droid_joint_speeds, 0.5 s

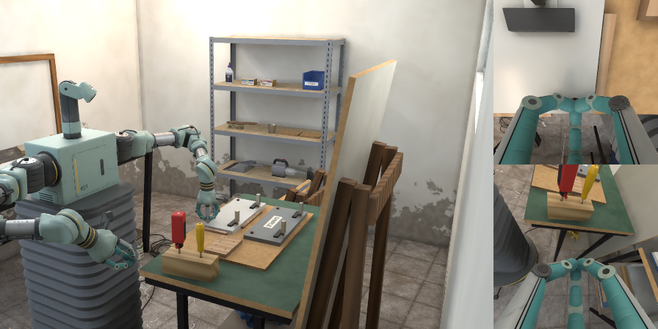R joints 84 72 -89 115 -79 54 -139, 456 -221 181, 23 71 -67, 92 -38 -9, 0, tips 0 -5 145, 5 7 148, -8 5 149. L joints 79 80 -99 124 -129 89 -37, 339 398 37, 1 0 -100, 54 -84 0, 0, tips 0 5 130, 6 -4 131, -6 -4 131. Torso joints 400. Base. Camera 1344 -1160 859, -44 85 -29, 88 47 1

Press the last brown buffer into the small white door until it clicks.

[0.00, 0.02, 0.00, 0.02, 0.00, -0.01, 0.00, 1.00, 0.000, 0.000, 0.000, 0.000, 0.000, 0.000, 0.000, 0.000, 0.000, 0.12, 0.07, 0.08, 0.12, -0.05, 0.18, -0.04, 0.57, 0.000, 0.107, 0.049, 0.109, -0.063, 0.060, -0.106, -0.063, 0.058, 0.001, 0.000, 0.000, 0.000]
